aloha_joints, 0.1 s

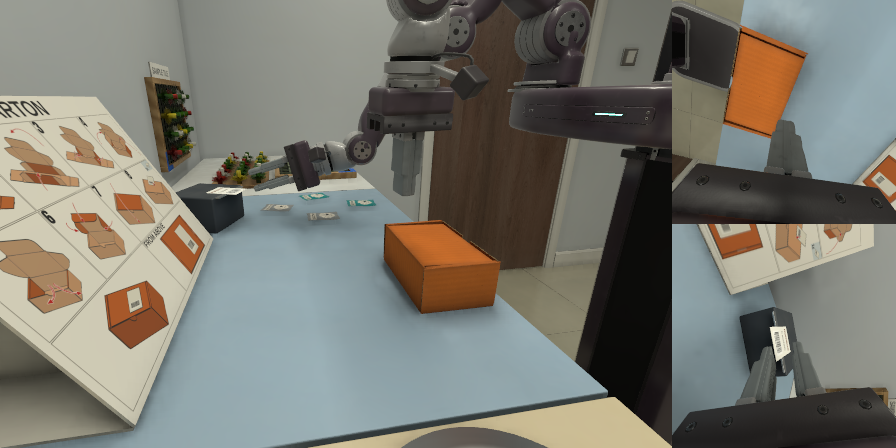R joints 3 43 82 23 -1 -43 97, 668 -220 100, 97 -4 -26, 25 -12 96, 24. L joints -13 44 -3 108 8 30 -75, 460 82 146, 0 -7 -100, 99 16 -1, 0. Torso joints 710. Base. Camera 629 529 258, -16 -93 -34, -99 17 -2
[-0.223, 0.765, -0.049, 1.893, 0.142, 0.515, -1.308, 0.00, 0.057, 0.755, 1.423, 0.407, -0.022, -0.756, 1.693, 0.26, 0.710, 0.000, 0.000, 0.000]

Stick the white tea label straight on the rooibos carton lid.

[-0.223, 0.764, -0.049, 1.895, 0.143, 0.515, -1.309, 0.00, 0.052, 0.941, 1.310, 0.320, -0.009, -0.795, 1.667, 0.26, 0.711, 0.000, 0.000, 0.000]
